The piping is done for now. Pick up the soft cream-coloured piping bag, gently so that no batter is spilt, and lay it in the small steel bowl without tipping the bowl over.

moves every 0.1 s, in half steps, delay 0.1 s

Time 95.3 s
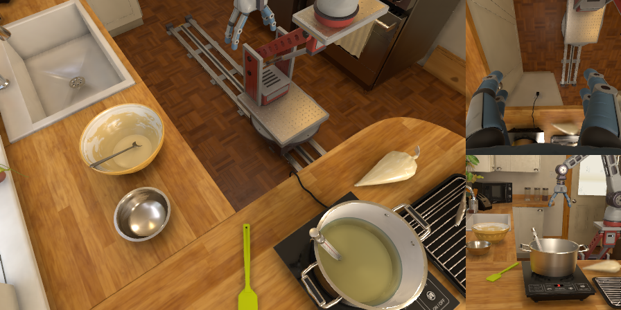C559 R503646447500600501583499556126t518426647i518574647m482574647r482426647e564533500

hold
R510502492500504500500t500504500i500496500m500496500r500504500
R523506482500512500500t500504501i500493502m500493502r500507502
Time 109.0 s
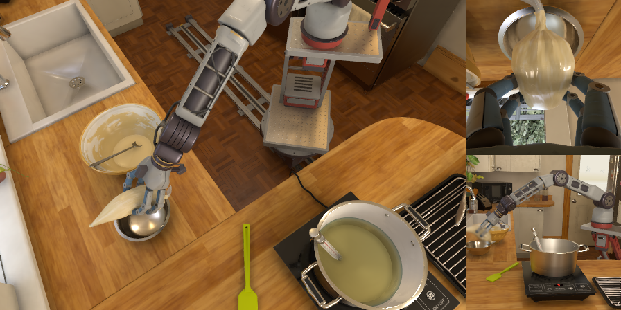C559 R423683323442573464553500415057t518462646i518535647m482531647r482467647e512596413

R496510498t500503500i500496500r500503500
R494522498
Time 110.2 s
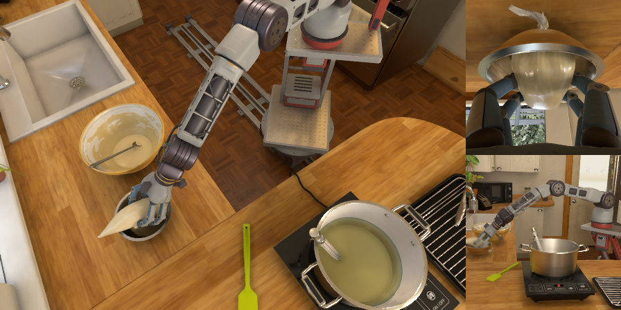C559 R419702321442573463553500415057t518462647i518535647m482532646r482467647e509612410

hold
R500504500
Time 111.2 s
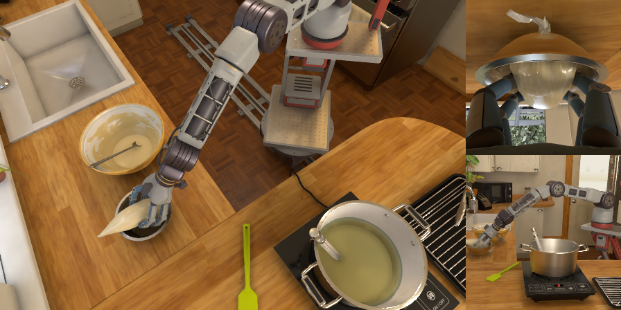C559 R419704322442573464553500415067t518458647i518540647m482539647r482460647e508614410

Rr500494500
hold
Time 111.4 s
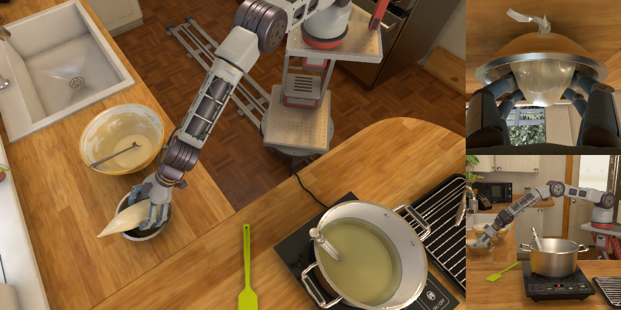C559 R419704322442573464553500415074t518455647i518545647m482544647r482455647e508614410

hold
R502498501t500497500i500503500m500503500r500497500
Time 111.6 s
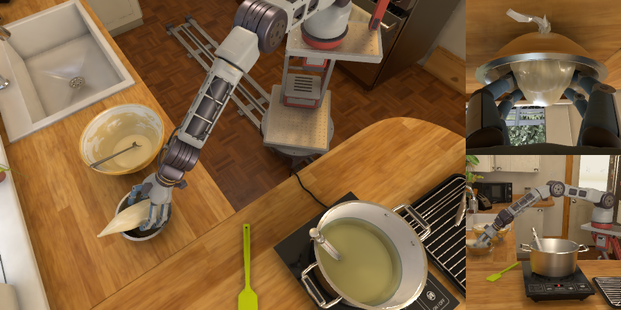C559 R419704322442573464553500415076t518454647i518546647m482545647r482455647e508614410

R504490502t500494500i500506500m500507500r500494500
R508480506t500491500i500509500m500510500r500491500
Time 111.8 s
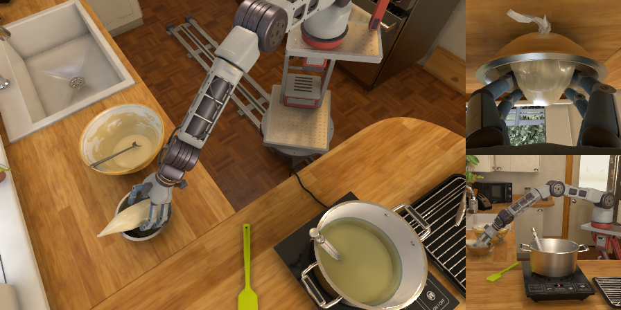C559 R420704322442573464553500415079t518453647i518547647m482547647r482453647e508613410

R513470510501500498500t500490500i500511500m500511500r500489500
R521456513503500497500t500491500i500509500m500509500r500490500
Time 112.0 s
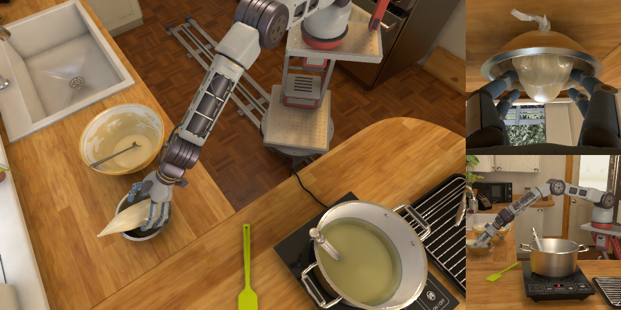C559 R421701322442573464553500415090t518447647i518553647m482553647r482448647e509611410

R528444516506500492500
R534436521508500486500
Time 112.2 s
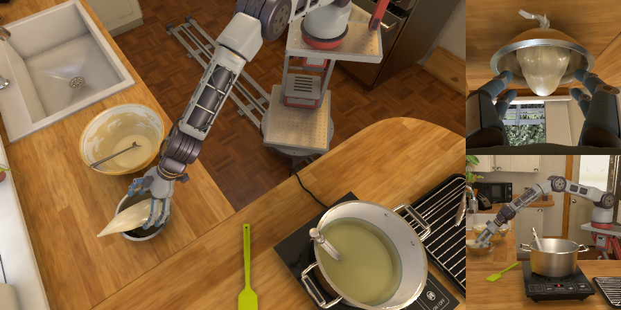C559 R423696324443574465553500415102t518441647i518559647m482558647r482441647e510605411

R539430525511500483500
R541430526513500479500
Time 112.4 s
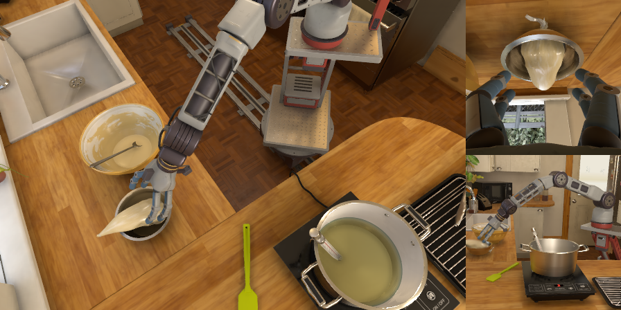C559 R427689326447578467553500415104t518440647i518560647m482560647r482440647e512598413

R537438525514500478500
R531448520514500478500
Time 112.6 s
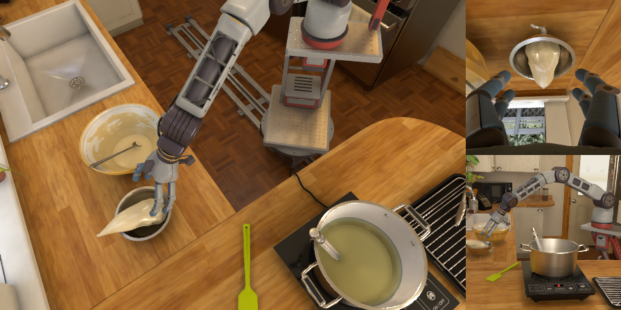C559 R432680330455585472553500415104t518440647i518560647m482560647r482440647e514588416

R524460515511500483500
R517474511507500488500
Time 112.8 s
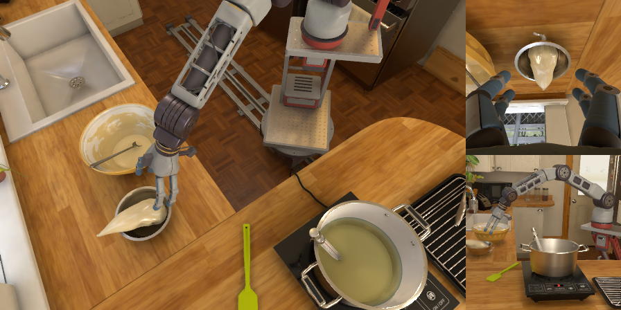C559 R435676332461589475553500415104t518440647i518560647m482560647r482440647e515586416

hold
R502496501
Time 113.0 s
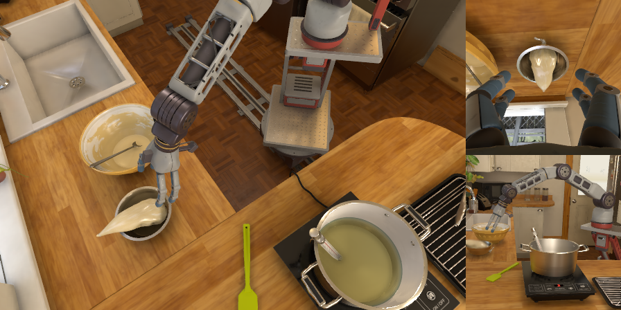C559 R436674332463590476553500415104t518440647i518560647m482560647r482440647e515585417

hold
hold
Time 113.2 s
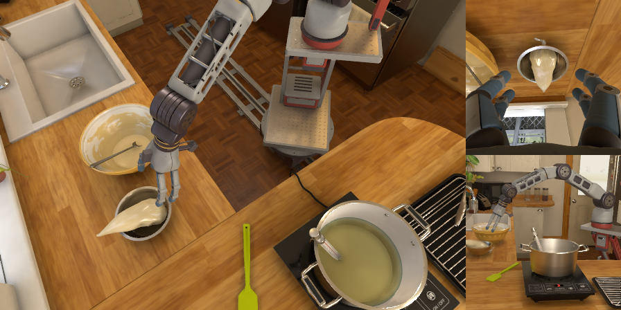C559 R437674332463590477553500415104t518440647i518560647m482560647r482440647e515585417

hold
hold
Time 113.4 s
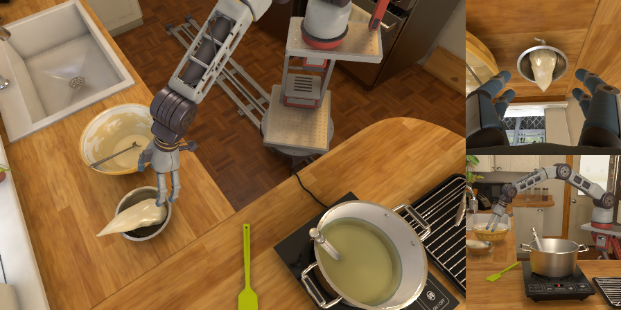C559 R437674332463590477553500415104t518440647i518560647m482560647r482440647e515585417

hold
hold
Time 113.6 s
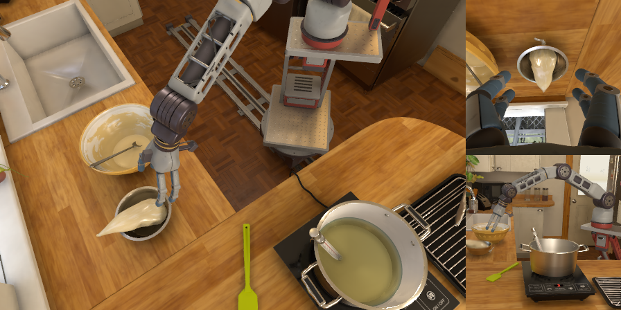C559 R437674332463590477553500415104t518440647i518560647m482560647r482440647e515585417

hold
hold
